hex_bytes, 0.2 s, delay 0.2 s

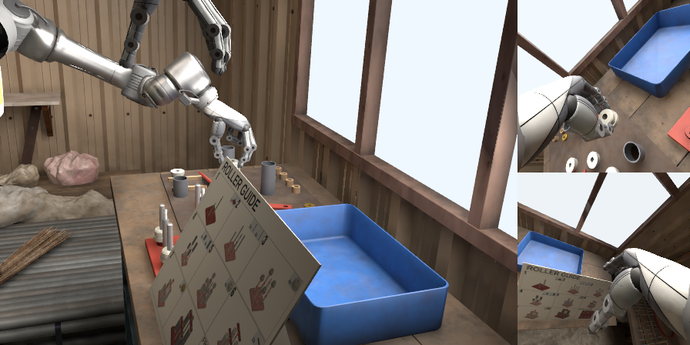R -110 99 717, 0 100 0, 100 0 -8, 104, tips 9 -10 133, 25 112 135, 7 113 135, -11 113 131. L -51 403 1220, 0 100 0, -100 0 -3, 28, tips 15 -29 134, 26 -72 135, 7 -73 135, -11 -47 60. Base. Camera 569, 1 33 94, 100 -4 0

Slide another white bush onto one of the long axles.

7FC800801800800800000800800800800800800800800800800800800A318307687FF80A8F9E04800800800800800800800800800800800800800800800
